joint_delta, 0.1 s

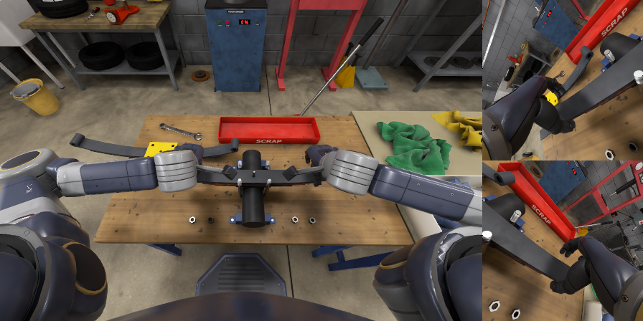R joints 66 77 -101 135 33 -88 67, 386 -223 163, 3 -20 -98, 100 0 3, 65, tips 15 7 124, 24 87 125, 6 87 126, -10 40 66, -21 39 59. L joints 41 71 -96 130 31 -104 76, 390 142 164, 3 21 -98, -100 2 -3, 64, tips 15 -7 124, 24 -87 126, 6 -86 125, -10 -40 66, -21 -39 60. Torso joints 595. Base. Head 0 56. Camera 104 -1 644, 56 0 -83, 0 -100 0

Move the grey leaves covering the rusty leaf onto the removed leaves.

R506480456491454517508501t500499500i500500500r500500500l500500500 L508483461491465520508501t499501501r500500500l500500500 B500500500
